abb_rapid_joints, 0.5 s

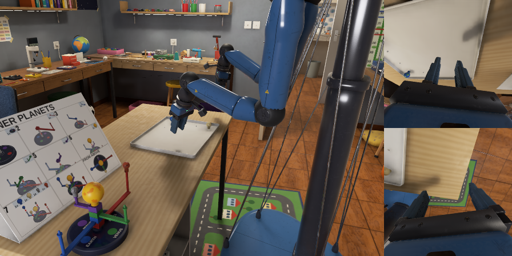R joints 12 4 111 0 -106 133, 476 -298 139, 16 -3 -99, 56 -82 12, 94. L joints -8 -6 111 4 -86 -3, 464 144 88, 32 -12 -94, 21 98 -5, 35. Torso joints 688. Base. Camera -106 1075 535, 44 -81 -38, -88 -48 2
T_ROB_R: MoveAbsJ [11.9,4.4,111.2,0.2,-106.0,133.3], vmax, fine, tool0;
T_ROB_R: g_MoveTo 94.0;
T_ROB_L: MoveAbsJ [-8.1,-5.8,111.1,4.4,-85.8,-3.4], vmax, fine, tool0;
T_ROB_L: g_MoveTo 35.2;
Set_torso [687.6];
Set_base [0.0,0.0,0.0];

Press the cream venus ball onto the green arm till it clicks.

T_ROB_R: MoveAbsJ [11.9,4.4,111.2,0.2,-105.9,133.3], vmax, fine, tool0;
T_ROB_L: MoveAbsJ [-32.9,-4.1,105.1,-2.6,-76.3,9.5], vmax, fine, tool0;
T_ROB_L: g_MoveTo 38.2;
Set_base [-0.1,0.0,0.0];
